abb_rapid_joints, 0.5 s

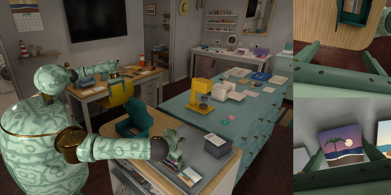R joints 99 51 -121 87 105 -64 55, 533 -343 21, 15 0 -99, 1 -100 0, 94. L joints 111 36 -97 65 145 -110 -26, 588 248 262, 1 -18 -98, -100 2 -1, 110. Torso joints 347. Base. Camera -107 -844 844, 60 67 -44, 73 -68 -3
T_ROB_R: MoveAbsJ [99.2,50.7,-120.6,87.2,105.2,-64.2,55.3], vmax, fine, tool0;
T_ROB_R: g_MoveTo 94.0;
T_ROB_L: MoveAbsJ [111.2,35.8,-97.5,65.4,144.5,-110.2,-25.9], vmax, fine, tool0;
T_ROB_L: g_MoveTo 110.0;
Set_torso [346.8];
Set_base [0.0,0.0,0.0];

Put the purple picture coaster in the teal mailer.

T_ROB_R: MoveAbsJ [106.9,52.0,-121.7,91.1,110.5,-70.4,57.5], vmax, fine, tool0;
T_ROB_R: g_MoveTo 88.4;
T_ROB_L: MoveAbsJ [111.1,35.7,-97.4,65.4,144.4,-110.0,-26.0], vmax, fine, tool0;
Set_torso [347.7];
